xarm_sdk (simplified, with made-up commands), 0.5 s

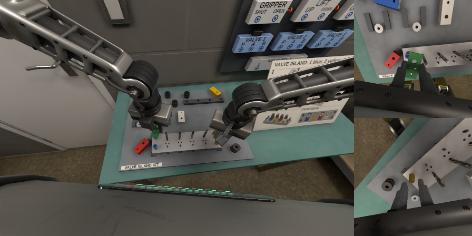R 302 -147 914, 0 0 -100, 35 94 0, 23. L 300 91 958, 1 0 -100, -17 -98 0, 27. Base. Head 4 57. Camera 109 5 1329, 54 4 -84, 7 -100 0
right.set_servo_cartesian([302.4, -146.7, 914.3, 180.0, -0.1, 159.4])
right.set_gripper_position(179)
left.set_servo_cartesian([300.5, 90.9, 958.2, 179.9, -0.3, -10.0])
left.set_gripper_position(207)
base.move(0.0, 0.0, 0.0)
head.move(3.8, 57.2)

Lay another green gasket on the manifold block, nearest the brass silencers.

right.set_servo_cartesian([415.5, -172.4, 904.6, 180.0, -0.1, 170.3])
right.set_gripper_position(295)
left.set_servo_cartesian([288.1, 57.3, 950.5, 179.5, 0.1, 8.2])
left.set_gripper_position(131)
base.move(-0.1, 0.0, 0.0)
